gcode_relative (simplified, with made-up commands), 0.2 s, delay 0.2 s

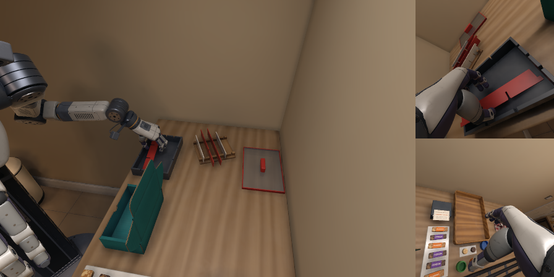R 513 90 457, 0 0 -100, 100 0 0, 96, tips 15 -12 123, 21 106 124, 4 106 125, -13 107 122, -28 104 102. L 131 528 44, -9 13 -99, -83 -56 0, 46, tips 15 -16 124, 24 -77 125, 6 -78 125, -10 -40 66, -21 -39 59. Base. Camera 778 139 721, -50 57 -65, 75 66 0

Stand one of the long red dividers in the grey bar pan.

T2 G91 G1 X-0.1 Y0.0 Z-2.3
